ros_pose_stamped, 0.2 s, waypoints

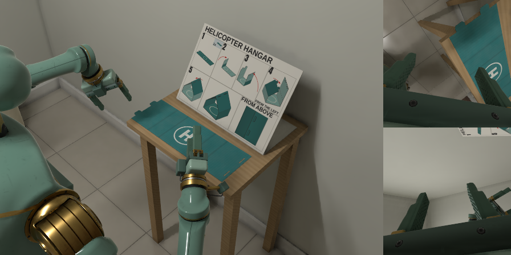R 522 -162 223, 69 66 30, 6 36 -93, 62. L 548 233 108, 34 -16 -93, 66 -66 36, 95. Base. Camera -66 -723 1008, 53 51 -68, 69 -72 -1
right_pose: {position: {x: 0.5222, y: -0.1621, z: 0.2227}, orientation: {x: -0.515, y: 0.294, z: -0.232, w: 0.771}}
right_gripper: {position: 0.0616}
left_pose: {position: {x: 0.5480, y: 0.2331, z: 0.1081}, orientation: {x: 0.901, y: 0.389, z: 0.128, w: 0.145}}
left_gripper: {position: 0.0950}
base: {forward: 0.0000, left: 0.0000, turn_left: 0.000}

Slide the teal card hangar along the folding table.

right_pose: {position: {x: 0.5269, y: -0.1680, z: 0.1351}, orientation: {x: -0.609, y: 0.376, z: -0.292, w: 0.634}}
right_gripper: {position: 0.0526}
left_pose: {position: {x: 0.6240, y: 0.1472, z: 0.0710}, orientation: {x: 0.968, y: 0.162, z: 0.160, w: 0.106}}
left_gripper: {position: 0.0920}
